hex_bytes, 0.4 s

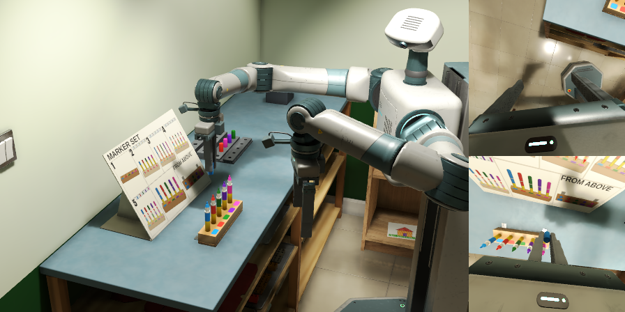R -80 878 1777, 1 100 0, 36 -1 93, 16. L 159 755 1253, 0 100 0, -4 0 100, 128. Base. Camera 1836, 0 43 90, 100 0 0

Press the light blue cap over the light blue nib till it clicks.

66A38270C800800800FFF800800800800800800000800800800
